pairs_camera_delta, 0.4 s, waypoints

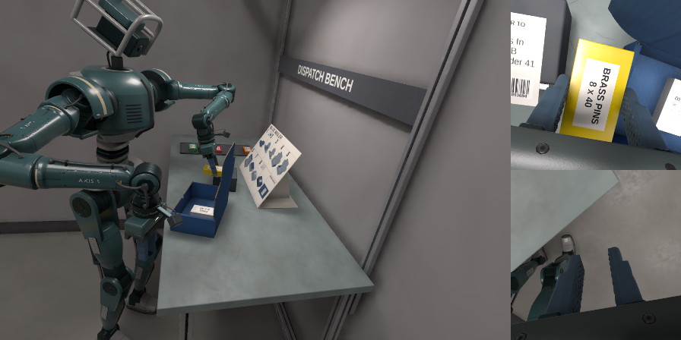R -276 208 707, -16 90 41, -20 38 -90, 26. L -172 -9 1187, 20 88 42, 1 43 -90, 52. Base. Camera 648, 14 -90 -41

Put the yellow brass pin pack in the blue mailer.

R: position x=+0 y=-1 z=-1 rotation rx=+0.0 ry=+0.0 rz=+0.0 | L: position x=-17 y=+71 z=-59 rotation rx=-1.2 ry=+5.4 rz=+2.0 grip=-8 | base forward=+0 left=+0 turn_left=+0.0
